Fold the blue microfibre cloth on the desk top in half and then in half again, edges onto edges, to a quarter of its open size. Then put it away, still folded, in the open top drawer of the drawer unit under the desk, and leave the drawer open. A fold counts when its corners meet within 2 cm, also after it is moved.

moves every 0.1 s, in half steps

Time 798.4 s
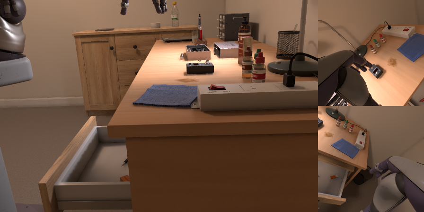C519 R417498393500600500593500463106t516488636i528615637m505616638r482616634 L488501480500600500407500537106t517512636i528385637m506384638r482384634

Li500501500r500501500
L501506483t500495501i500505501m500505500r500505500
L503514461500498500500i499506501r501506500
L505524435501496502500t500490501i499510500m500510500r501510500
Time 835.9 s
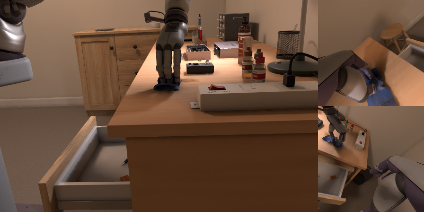C519 R417498393500600500593500463106t516488636i528615637m505616638r482616634 L506546433499600497520504598002t517453634i524436637m505435637r487437634

L499466498490500501500m500509496r500502500
L499456498483500504500t503475488i499518493
L500456497474500506500
L498462494470500507500r500501500
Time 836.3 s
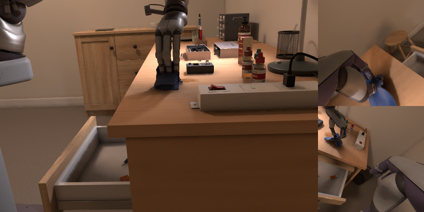C519 R417498393500600500593500463106t516488636i528615637m505616638r482616634 L505537432497599484520516597001t517453634i524436638m505436637r487439634

L498464488467500507500m500509496
L497468481467500507500
L496480480471500506500t503475488
L496488483478500505500i498519492
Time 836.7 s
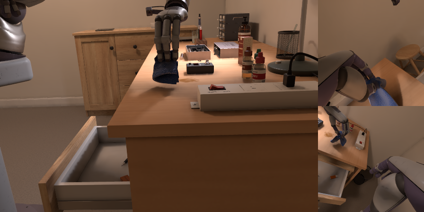C519 R417498393500600500593500463106t516488636i528615637m505616638r482616634 L505530427493592462518539590000t517453634i524436638m506436637r487440634

L498494491r500501500
L500498497496500501500t503475488m500510496
hold
hold
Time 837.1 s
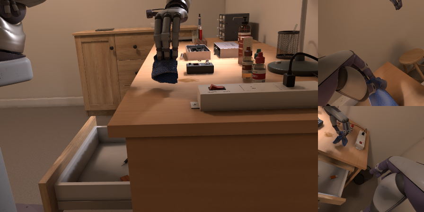C519 R417498393500600500593500463106t516488636i528615637m506616638r482616634 L504529426491590457518544588000t517452634i524436638m505436637r487441634

hold
hold
hold
L497502487490500503500
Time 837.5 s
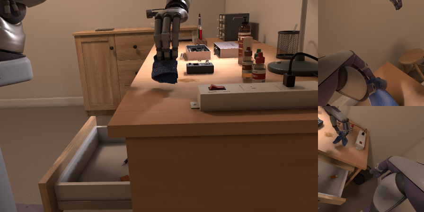C519 R417498393500600500593500463106t516488636i528615637m505616638r482616634 L504529426491590457518544588000t517452634i524436638m505436637r487441634

L495502475478500505500
L494506474471500506500
L495506475468500506500i498520492
L497510481468500506500
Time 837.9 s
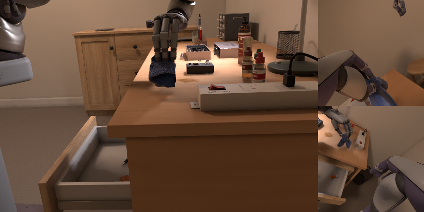C519 R417498393500600500593500463106t516488636i528615637m506616638r482616634 L503530420488579440516561578000t517452634i524435638m506436637r487441634

L498512491473500505500
L504516517484500503500t503475488r500501500
L508518540
L512520558501500502500
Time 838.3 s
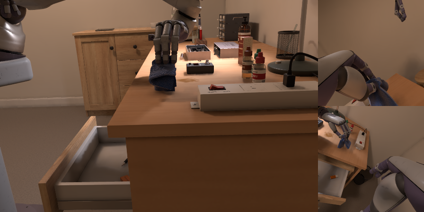C519 R417498393500600500593500463106t516488636i528615637m505616638r482616634 L504533423486571431514571569000t517451634i524435638m506436638r488441634

L513520565507500499500i498521491m500511495
L513518565513500497500t503475487
L513516562517500496500
L512520558520500496500
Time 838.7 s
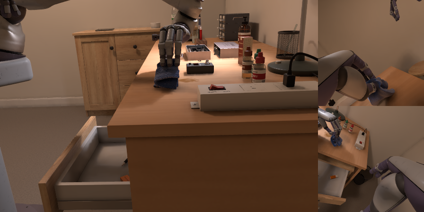C519 R417498393500600500593500463106t516488636i528615637m506616638r482616634 L506537437487577437515564575000t517452634i524435638m506436638r488441634

L511522553520500496500
L508524543519500497500
L508524535517500499500
L506522526514500498500
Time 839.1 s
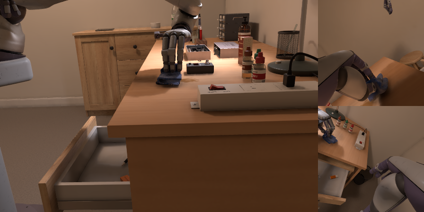C519 R417498393500600500593500463106t516488636i528615637m506616638r482616634 L509543447489585448517553583000t517452635i524435638m505436637r488441634

L503518516513500497500t503475487
L501510507519500495500t502483492i499515494m500507497r500498500
L500502503526500494500t500498499i499507498m500502499r500495500
L500500503525500495500t499514502i500495500m500493500r499489500
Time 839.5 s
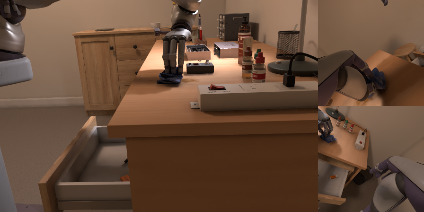C519 R417498393500600500593500463106t516488636i528615637m506616638r482616634 L509545450492592461518540590000t517453635i524435638m505436637r487440634

L501500504520500496500t499510502i500500499m500498500r499494500
L501502504516500497500t500516502i501494500m500493501r499490499
L501500504513500497500t500506501i500498500m500498501r500496499
L501502504512500498500t500508500i501492500m500492500r499493500
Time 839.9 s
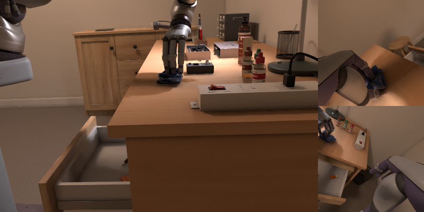C519 R417498393500600500593500463106t516488636i528615637m505616638r482616634 L509545452495596472519528594021t517468637i524430638m505430638r486429633

L501500504512500498500t500501500i500496500m500496500r500499500
L502500506509500498500t500506500i501492499m500491499r500495500
L501498504509502498500t500508500i501489499m500488500r499492500
L501484502516500497500i501489499m500488499
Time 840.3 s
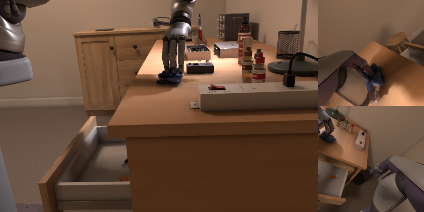C519 R417498393500600500593500463106t516488636i528615637m505616638r482616634 L510545453496598479520521596036t516473637i525421638m506421637r486423633

L500466497522500495500t500503500i500495500m500494500r500498500
L499462496522498495500t500503500m500497500r500498500
L498468494520492496500t500505500i500500501r500495500
L498474491520484496500m500501501
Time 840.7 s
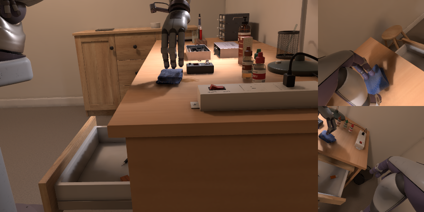C519 R417498393500600500593500463106t516488636i528615637m506616638r482616634 L510538453499600495517505598047t516478637i526415638m506414637r485418634

L498478491519478497500t500505500i500499500m500500501r500495500
L498482491514472498500t500506500i500497500m500497500r500495500
L499484490513466497500t500503500i500498500m500499500r500498500
L498488488512464498500t500507500i501494500m500494500r499494500
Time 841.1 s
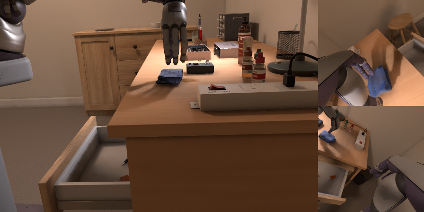C519 R417498393500600500593500463106t516488636i528615637m505616638r482616634 L509534452501600507496493600056t516485637i526413638m506412638r485412634

L498488488510464499500t500502500i500498500m500498500r500498500
L499490490510464499500t500507500i501493500m500493500r499493500
L499492490509464498500t501502500i500498500m500498500r500498500
L499494490507464499500t501507500i501493500m500493500r499493500
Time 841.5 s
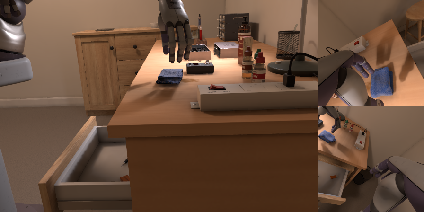C519 R417498393500600500593500463106t516488636i528615637m506616638r482616634 L509531450498599514469486594067t516490637i526407638m505407638r484407634

L499494490506464500500t500502500i500498500m500498500r500498500
L499494493506464500500t500507500i501493500m500493500r499493500
L499496493506464500500t500502500i500498500m500498500r500498500
L501496492506464500500t500507500i501493500m500493500r499493500
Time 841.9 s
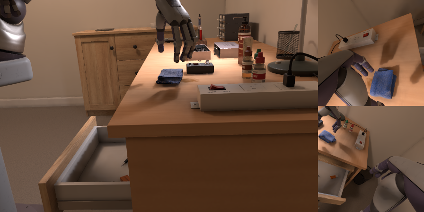C519 R417498393500600500593500463106t516488636i528615637m505616638r482616634 L509530448493598517445482581077t516495637i527402638m505401638r484401634

L499498490504462499500
L499498493503462497500t500505500
L499500493500464497500r500498500
L502500493498464494500
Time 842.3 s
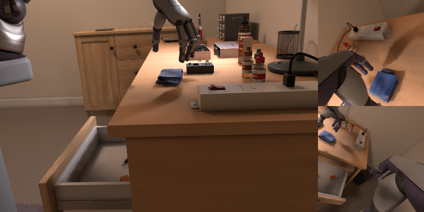C519 R417498393500600500593500463106t516488636i528615637m506616638r482616634 L508530446489598517424481563087t516501637i527397638m506397638r483396634

L502500493498464491500
L499500493495466488500
L498502494494468487500
L498502494494470487500
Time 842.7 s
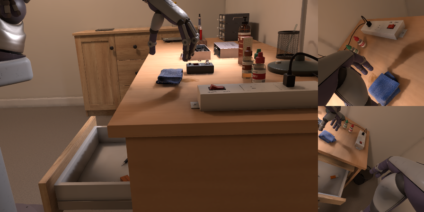C519 R417498393500600500593500463106t516488636i528615637m506616638r482616634 L508530445493599512410488542088t516501637i527397638m506397638r483396634

L498502491494468484500
L498502491496472483500
L499504493496478485500
L499502496498486491500
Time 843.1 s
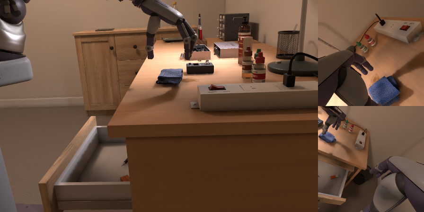C519 R417498393500600500593500463106t516488636i528615637m506616638r482616634 L508531443502600509403500522088t516501637i527397638m505397638r483396634

hold
hold
hold
L490506522494500502500
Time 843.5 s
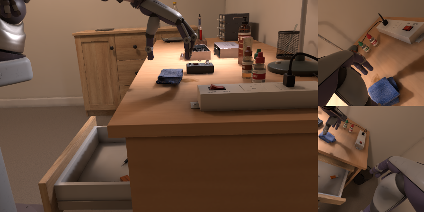C519 R417498393500600500593500463106t516488636i528615637m506616638r482616634 L508531443504600509402502520088t516501637i527397638m506397638r483396634

L476512543488500502500
L472518550488500502500
L474524543490500503500
L482528525
